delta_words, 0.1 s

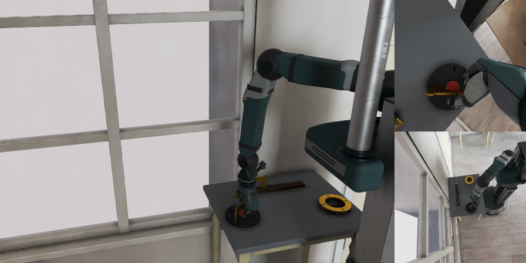R 178 813 1185, -22 80 56, 29 60 -74, 12, tips 15 10 124, 20 36 70, 6 37 69. Camera 863, 0 38 93, 100 1 0

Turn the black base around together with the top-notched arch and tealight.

R left 1 down 6 near 1 cw 7 close 1t500500500i500500500m500501499
